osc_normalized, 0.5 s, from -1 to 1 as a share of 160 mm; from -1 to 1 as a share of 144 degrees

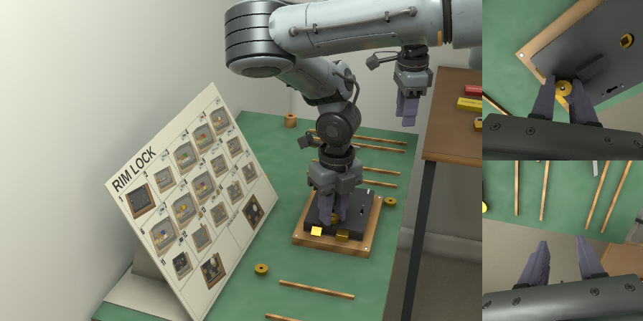R 188 -306 132, 0 0 -100, 38 -93 0, 40. L 288 32 63, 0 0 -100, -72 -69 0, 24. Base. Camera 124 1078 826, 27 -81 -52, -95 -31 -2

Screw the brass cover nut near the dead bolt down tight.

[0.000, 0.000, 0.000, 0.000, 0.000, 0.000, 0.15, 0.000, 0.001, 0.003, 0.000, -0.002, -0.083, 1.00, 0.000, 0.000, 0.000]
